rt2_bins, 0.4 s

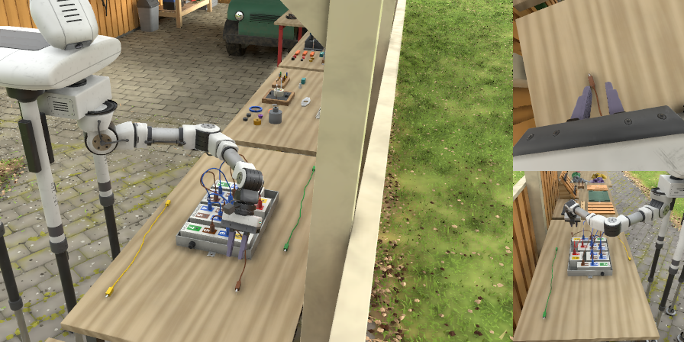R 781 -201 97, -3 -52 -86, -100 6 0, 26. Base. Camera 1152 -1315 1026, -24 84 -48, 96 28 2

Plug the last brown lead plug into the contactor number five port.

0 140 112 98 105 128 147 195 128 128 128
